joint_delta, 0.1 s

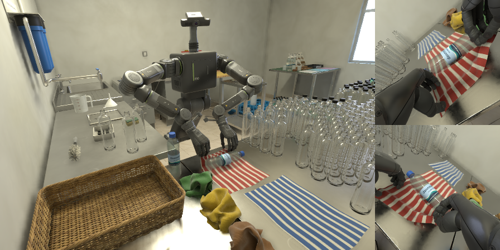R joints 82 64 -126 116 16 -34 91, 395 -250 63, -1 14 -99, 99 17 1, 0, tips 17 51 119, 21 57 125, 4 56 124, -13 53 121, -28 55 110. L joints 69 5 -116 96 20 -73 110, 391 -77 25, 6 -4 -100, -99 13 -7, 39, tips 15 -20 124, 21 -74 125, 4 -74 125, -12 -74 121, -28 -77 109. Torso joints 368. Base. Camera 1122 -833 604, -77 51 -38, 57 82 -4

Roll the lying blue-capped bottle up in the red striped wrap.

Rt502512494i499487495m500494498r500500500l500500500 L486497496483488510502500t500500500i500500500m500500500r500500500l500500500 B500500500
